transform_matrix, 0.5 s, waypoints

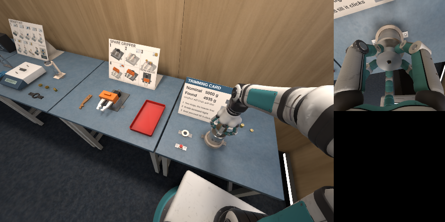R 437 146 148, 0 1 -100, -86 -51 0, 48, tips 0 -32 147, 30 -10 146, 18 25 146, -19 26 146, -31 -10 146. Base. Camera 6 224 750, 52 29 -80, 49 -87 0
matrix: 0.512 -0.859 -0.004 0.437 -0.859 -0.512 0.008 0.146 -0.009 -0.001 -1.000 0.148; gripper: 0.048; thumb: 0.000 -0.032 0.147; index: 0.030 -0.010 0.146; middle: 0.018 0.025 0.146; ring: -0.019 0.026 0.146; little: -0.031 -0.010 0.146
base: 0.000 0.000 0.000

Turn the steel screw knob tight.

matrix: 0.627 -0.779 -0.006 0.437 -0.779 -0.627 0.006 0.146 -0.009 0.001 -1.000 0.148; gripper: 0.054; thumb: 0.000 -0.036 0.146; index: 0.034 -0.010 0.146; middle: 0.020 0.029 0.145; ring: -0.022 0.029 0.146; little: -0.033 -0.010 0.146
